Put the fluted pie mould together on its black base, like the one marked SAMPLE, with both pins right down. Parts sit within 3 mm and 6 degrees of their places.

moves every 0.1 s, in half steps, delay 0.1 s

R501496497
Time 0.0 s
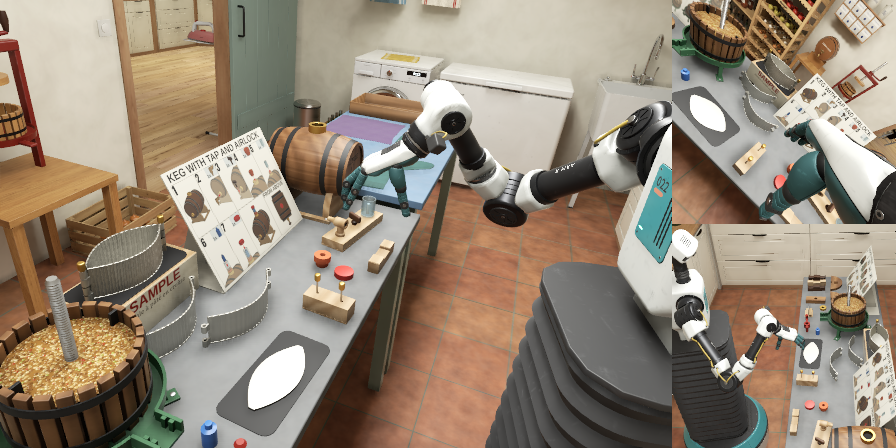C528 R526601458500600500401500515096t515488623i521606624m504606625r487607622l472604602e603603485

hold
Ri501500500r500489501l500498501
Ri502500500m501500500r500458494l502476507
Ri502500500m502500500r502437467l506446496
Rm502500500r503450448l507439468
Rl505462455
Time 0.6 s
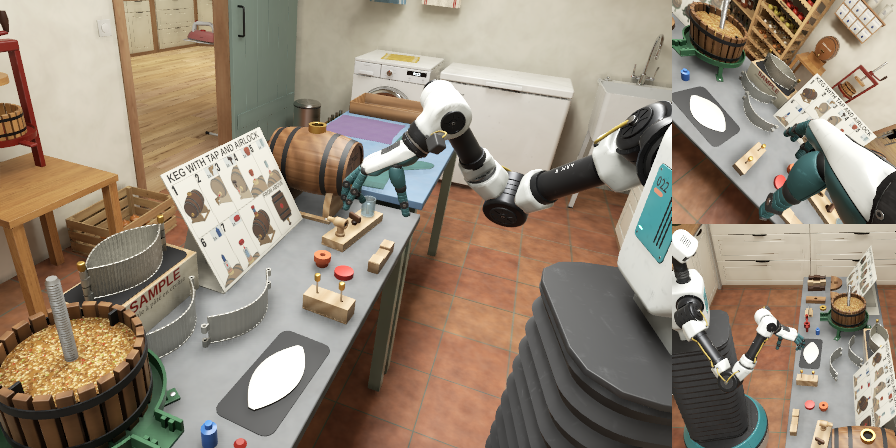C528 R526600458500600500401500515096t515488623i523605624m504606625r487577620l473589608e603603485

Rl501489465
Rl500500486
Rr500500495l501500495
Rl501501496 B499499502
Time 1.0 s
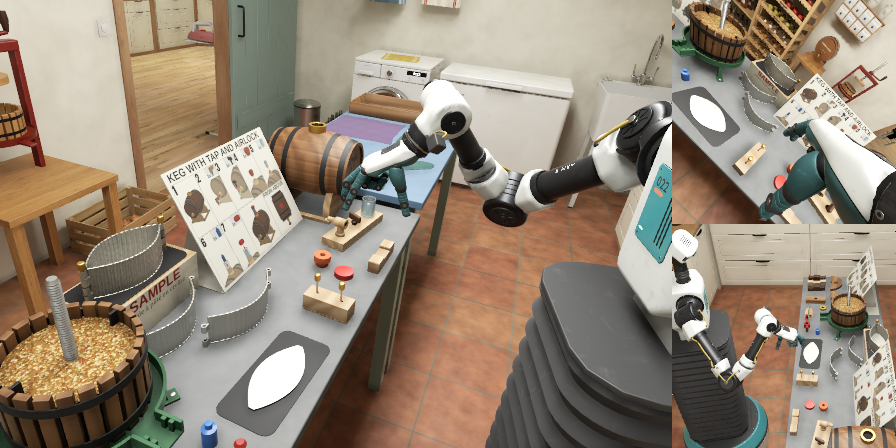C528 R526600458500600500401500515096t515488623i523606624m506606625r490540571l478538563e603603485

Rl500501497 B498496508
B496492516
B494488524
B492483531
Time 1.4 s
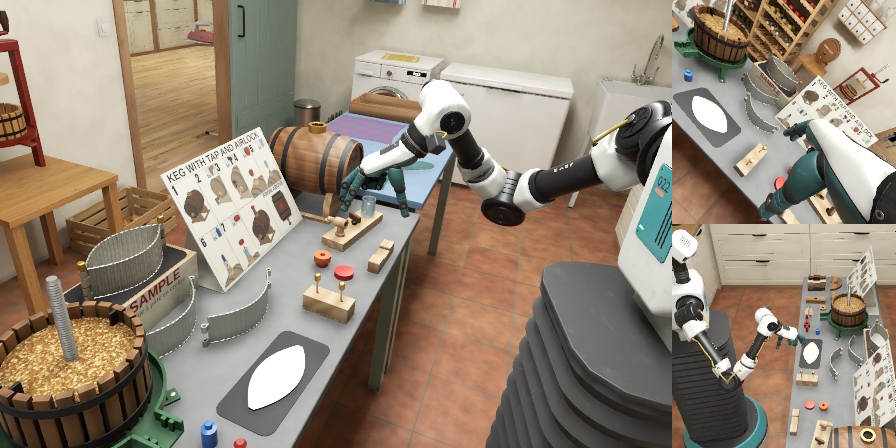C528 R525600457500600500401500513096t515488623i523606624m506606625r490540566l479539560e601603486

B490479539
B488476546
B487473553
B486470558
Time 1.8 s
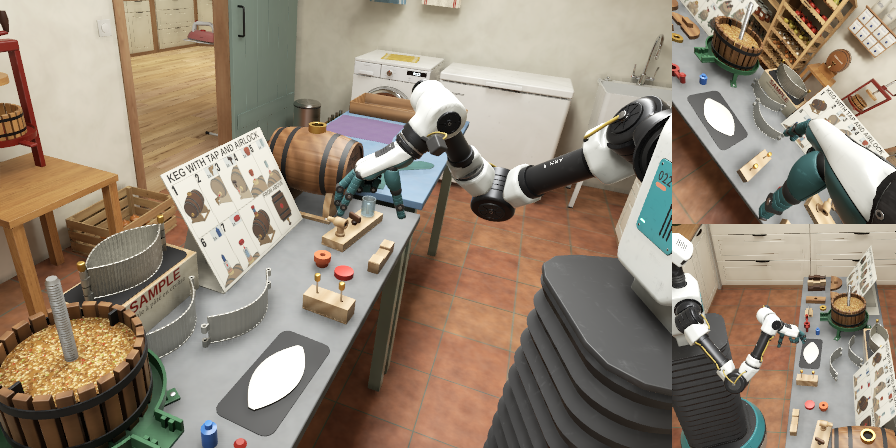C528 R523601453500600500400500501096t515488623i523606624m506606625r490540566l479539559e595603490

B485466564
R502498499 B484464568
B483461573
B482460575
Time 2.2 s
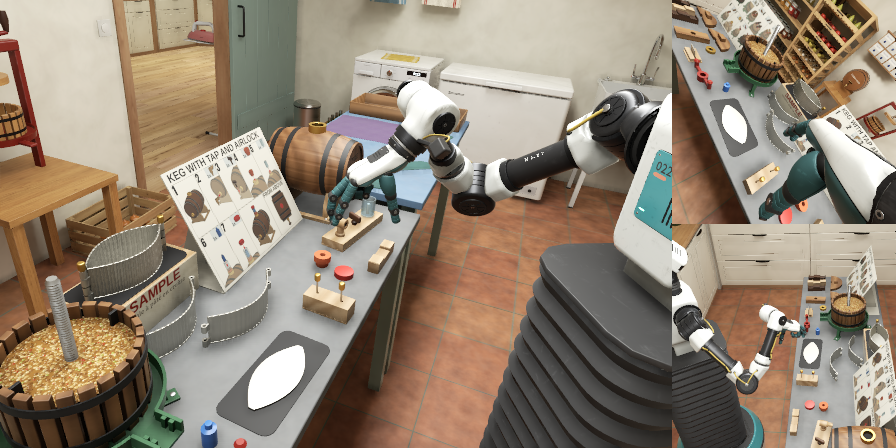C528 R520600445500600500402500482096t515488623i523606624m506606625r490540566l479539559e584603495

B481458579
B482458580
B481457582
B481457582
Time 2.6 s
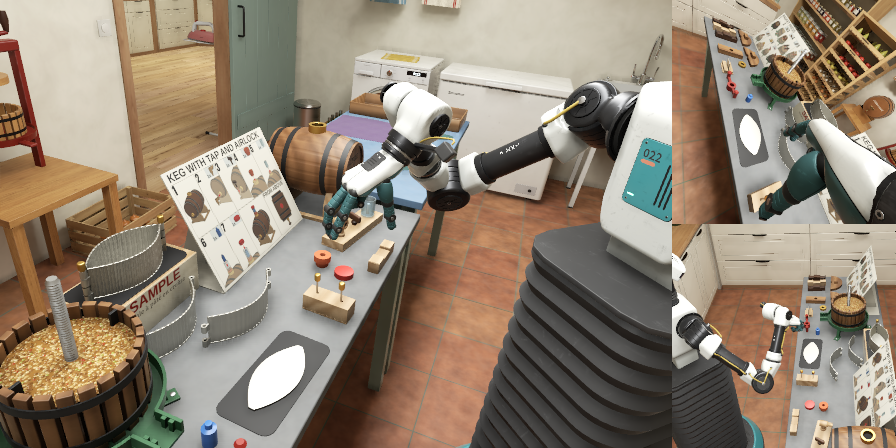C528 R518600435500600500408500460096t515488623i523606624m506606625r490540566l479539559e568603498

B481457582
B482458579
B482459577
B482461575
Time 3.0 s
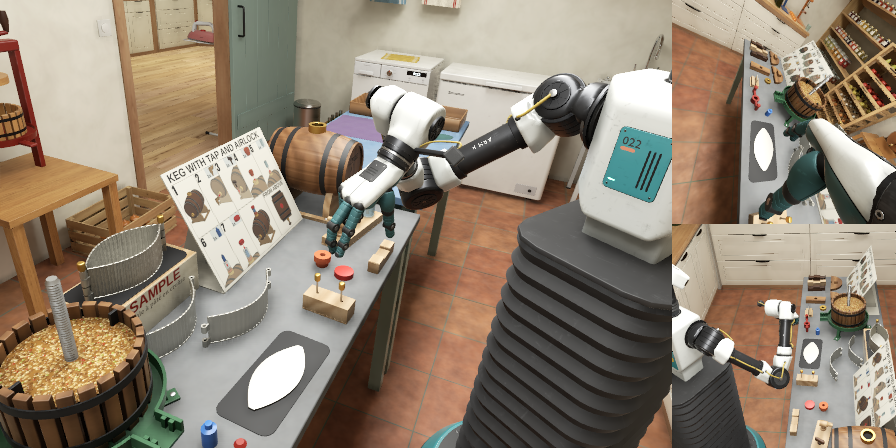C528 R519600424500600500421500439096t515488623i523606624m506606625r490540566l479539559e552603498

B483463571
B485465566
B486468561
B486471555
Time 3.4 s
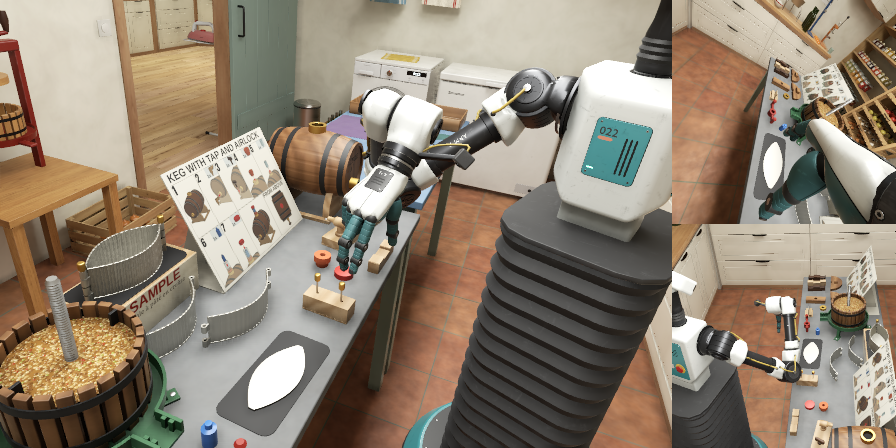C528 R522600415500600500436500423096t515488623i523606624m506606625r490540566l479539559e539603494

B487474549
B490478542
B492482535
B493486528
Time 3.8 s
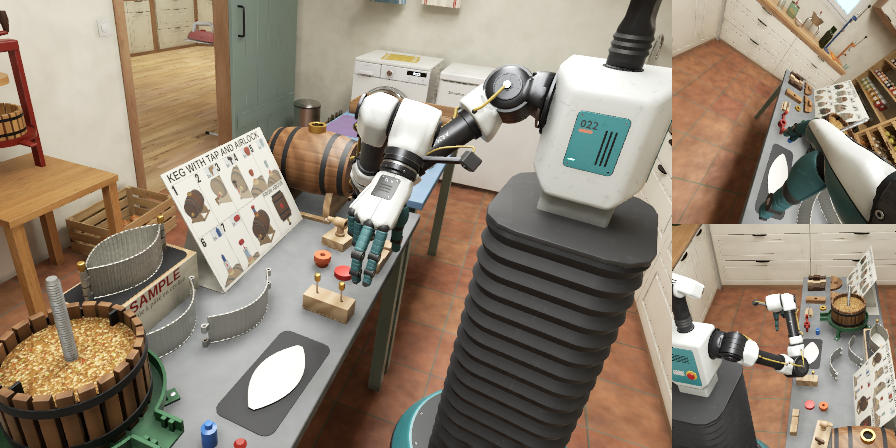C528 R525600409500600500448500414096t515488623i523606624m506606625r490540566l479539559e530603489

B495490519
B497494511
hold
hold
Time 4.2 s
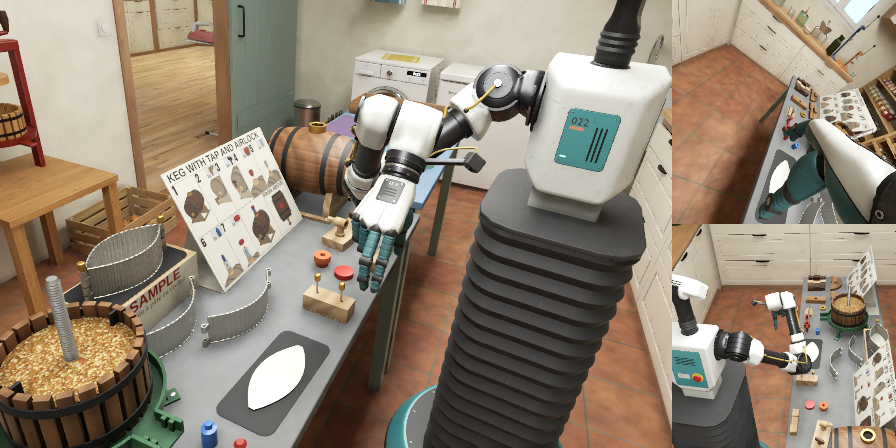C528 R526601407500600500454500411096t515488623i523606624m506606625r490540566l479539559e526603487

R523488484489492486500t500502501i500497501m500498500
R542476469478484469500t500512501i500485501m500488500
R559454459466480448500t500511501
R568430453458480432500t500513501i501489500m500488500
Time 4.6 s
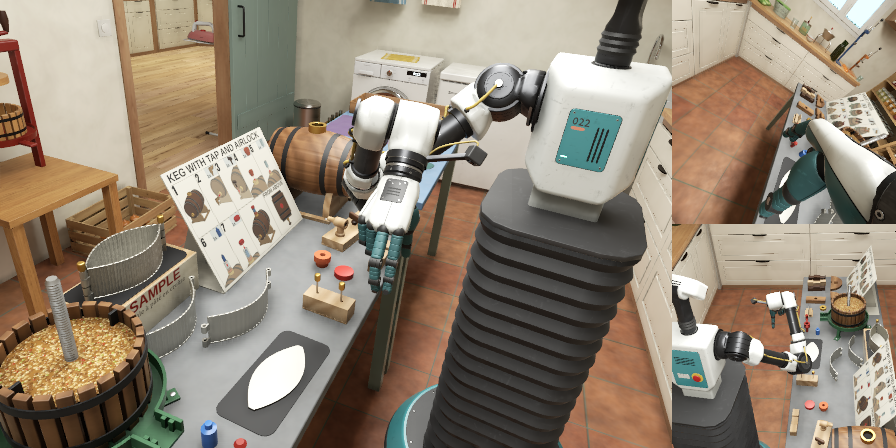C528 R531599403510599493459498409094t515492624i523600626m506602625r490540566l479539559e526603488

R563396458452484415500t500512500i501490500m500488500
R549366465449488402500t500512500i500489500m500488500
R515350479451496399500t500511500i500489500m500488500
R484346489455502398500t500511500i500488500m500488500
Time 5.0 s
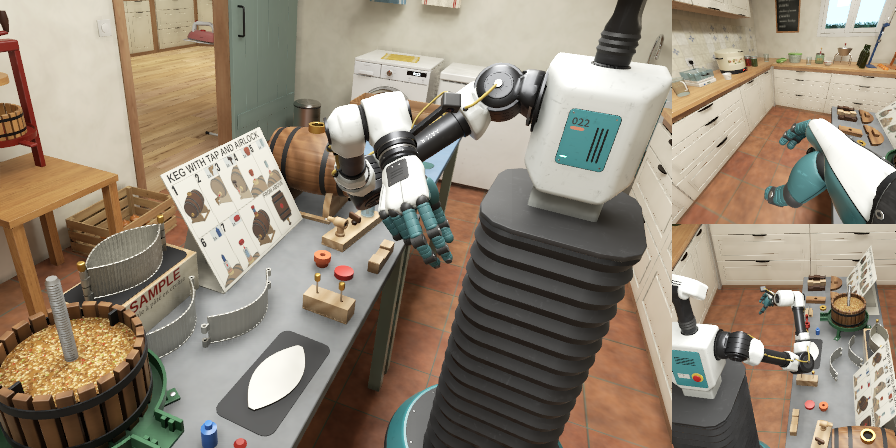C528 R545578394562572469466489407061t515508625i524583626m506586625r490540566l479539559e524600489

R450348498461506399500t500510500i500488500m500488500
R425356504466508403500t500509500i500488500m500488500
R405372510471510408500t500510500i500494500m500493500
R394392514475512414500t500509500i500496500m500495500
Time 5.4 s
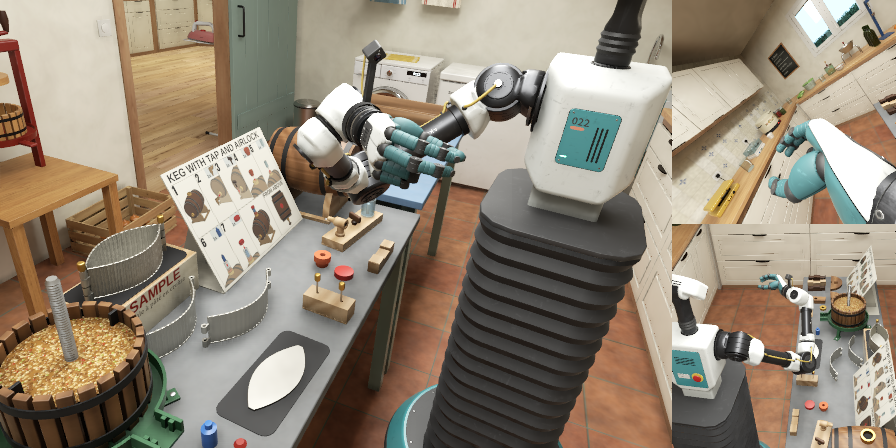C528 R537545392589506455456490411034t515520625i524569626m506571626r490540566l479539559e522599492

R380414516477514418500t500504500m500496500
R368428519479516421500t500501499i500498499m500498499
R353450521483520423500t500506498i499496499m500496499r500501499l500500499
R345466523484526425500t500502500i499500500m500499500r500501500l501500500
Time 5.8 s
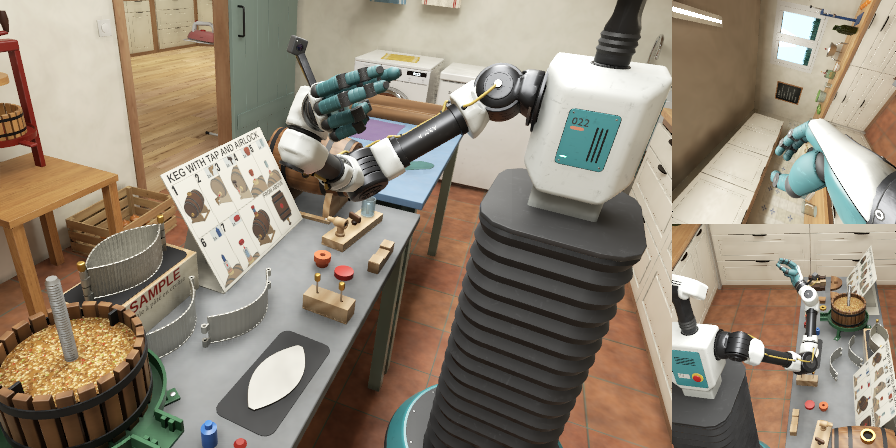C528 R511525395571449451446506416022t515528625i524564626m506565625r490540566l479539559e521598494

R341486524487530430500i500501500
R343502527489534436500l500500501
R349518533492538441500m500501500
R358528537494538445500
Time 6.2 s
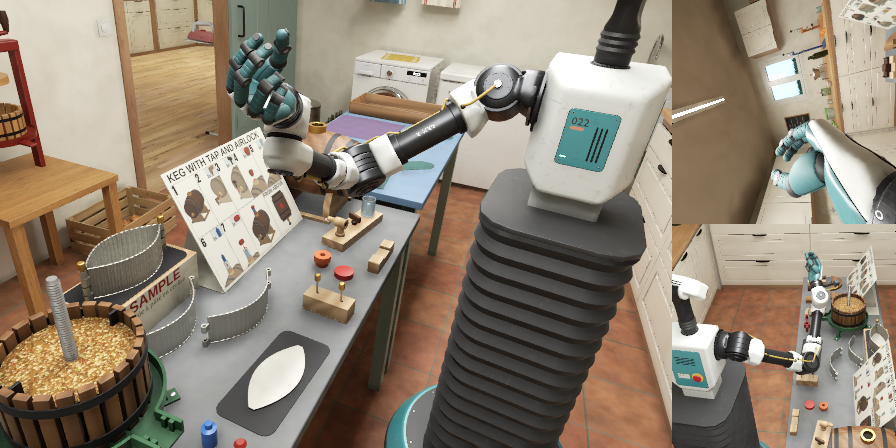C528 R477520400529420447438527426019t515530624i523564625m506564625r490541566l479539560e520596495

R386530536496532453500
R411528532497526462500
R423528531499524468500
R415538541497528462500
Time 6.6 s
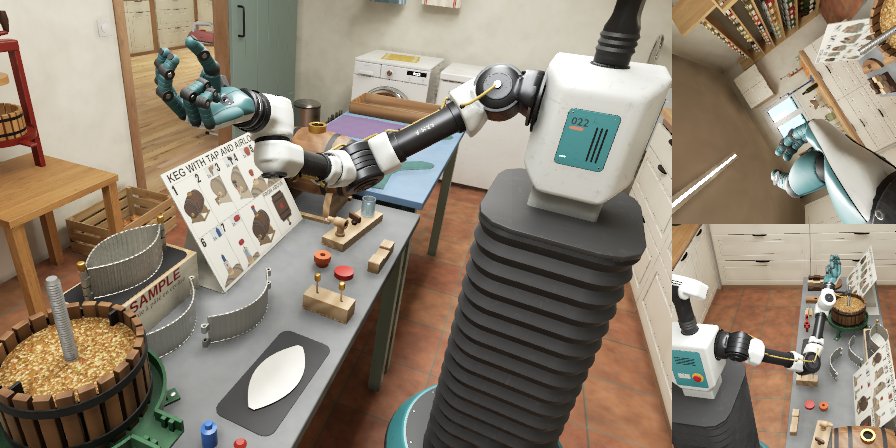C528 R450527407489416447435546440020t515530624i524564625m506564625r490541566l478539560e519595497

R397556557495534451500
R392576569495536442500
R398588575494536438500
R414602574491534433500
